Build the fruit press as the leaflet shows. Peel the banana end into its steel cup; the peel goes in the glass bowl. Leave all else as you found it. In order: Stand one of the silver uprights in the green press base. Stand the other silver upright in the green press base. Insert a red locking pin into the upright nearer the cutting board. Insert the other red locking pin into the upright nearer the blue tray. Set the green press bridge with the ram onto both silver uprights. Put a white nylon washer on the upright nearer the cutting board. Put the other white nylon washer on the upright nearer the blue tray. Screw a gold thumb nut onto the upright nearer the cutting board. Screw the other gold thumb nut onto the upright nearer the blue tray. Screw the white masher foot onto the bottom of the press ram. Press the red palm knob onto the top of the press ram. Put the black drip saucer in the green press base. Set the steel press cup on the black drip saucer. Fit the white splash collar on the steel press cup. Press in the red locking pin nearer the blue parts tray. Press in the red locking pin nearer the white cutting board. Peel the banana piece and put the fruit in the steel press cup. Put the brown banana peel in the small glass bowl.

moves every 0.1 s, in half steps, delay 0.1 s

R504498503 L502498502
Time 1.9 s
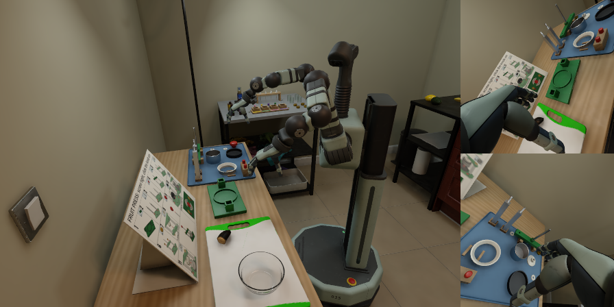C527 R501610557500600500403500526081t513490603i518589604m503590605r489590602e586564584 L521620449500600500597500474080t513510603i518411604m503410605r489410602e573555492

R504496501 L502496500
R502488500e498490498 L504488501e498490500
R502476500e498478500 L504476501e498478500
R504464503e498466500 L504464503e498466500
R504456503e498462500 L504456503e498460500
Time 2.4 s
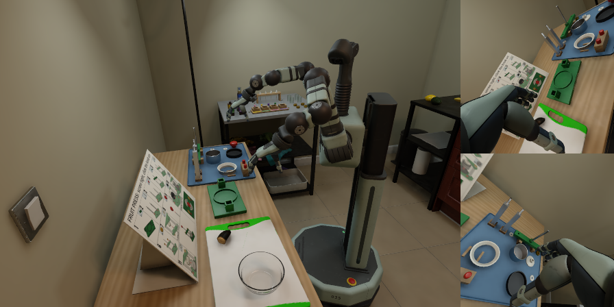C527 R501605557500600500403500526081t513490603i518589604m503590605r489590602e586560583 L521614449500600500597500474080t513510603i518411604m503410605r489410602e574551492

R504448503e499458496 L502446502e502456498
R502446500e499458494 L502444500e502456498
R502452502e499458496 L502450500e500456498
R502454502e498458500 L504454501e498456500
R504458503e498458500 L504458503e498458500
